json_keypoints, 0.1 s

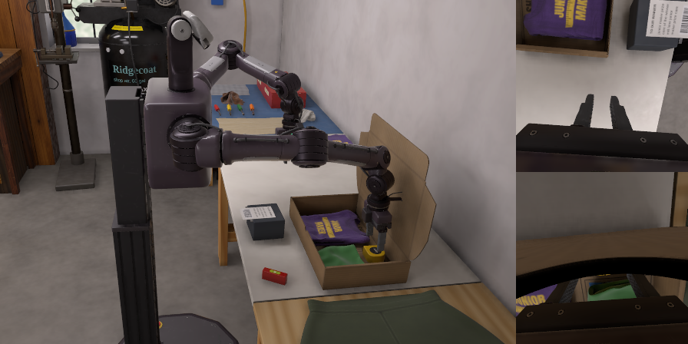R 651 -169 80, 8 0 -100, 1 -100 0, 78. L 453 213 192, 1 -14 -99, -100 0 -1, 26. Base. Camera 47 -1327 902, 16 89 -43, 99 -16 4
{"right": {"points": [641.4, -168.6, 199.3, 650.2, -120.0, 79.5, 650.8, -217.8, 79.8]}, "left": {"points": [451.9, 230.2, 311.2, 429.7, 213.0, 192.3, 475.5, 213.1, 192.6]}, "base": [0.0, 0.0, 0.000]}

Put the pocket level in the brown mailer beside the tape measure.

{"right": {"points": [636.8, -169.8, 220.2, 644.8, -121.2, 100.3, 645.4, -218.9, 100.6]}, "left": {"points": [452.0, 230.3, 310.8, 429.8, 213.1, 191.9, 475.6, 213.2, 192.2]}, "base": [-0.1, 0.1, 0.000]}
